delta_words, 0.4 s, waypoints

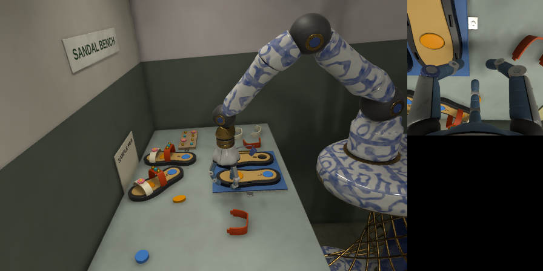R 35 568 772, 0 100 1, -52 0 -85, 47, tips 0 -32 147, 27 16 146, -27 16 147. Base. Camera 638, -4 44 90, 100 9 0

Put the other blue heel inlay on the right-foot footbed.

R left 82 down 2 near 145 cw 1 open 1t500500500i501501500m499501500 B500500500
